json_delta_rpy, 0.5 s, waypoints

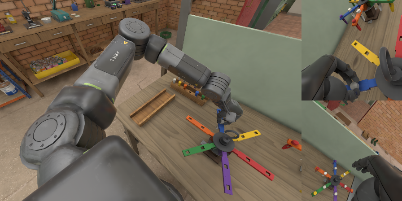R 417 -287 509, 0 0 -100, 100 0 0, 96, tips 15 -12 123, 21 106 124, 4 106 125, -13 107 122, -28 104 102. L 476 36 122, 0 1 -100, -72 70 1, 9, tips 15 -32 124, 24 -55 125, 6 -58 126, -10 -43 56, -22 -42 51. Base. Head 45 48. Camera 60 54 588, 45 47 -75, 71 -71 -2

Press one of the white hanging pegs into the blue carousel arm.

{"right": {"position": {"x": -1.2, "y": 0.2, "z": 0.6}, "rotation": {"roll": 0.0, "pitch": -0.1, "yaw": 0.0}}, "left": {"position": {"x": -2.3, "y": -0.6, "z": 7.4}, "rotation": {"roll": 0.0, "pitch": 0.1, "yaw": 0.0}, "grip": 0.00, "thumb": {"thumb_x": 2.2, "thumb_y": -20.4, "thumb_z": -7.0}, "index": {"index_x": -2.2, "index_y": 8.9, "index_z": -3.4}, "middle": {"middle_x": 0.0, "middle_y": 10.9, "middle_z": -5.9}, "ring": {"ring_x": -0.1, "ring_y": -0.2, "ring_z": -0.4}, "little": {"little_x": 0.4, "little_y": 0.0, "little_z": 0.1}}, "head": {"pan": -0.1, "tilt": 0.0}}
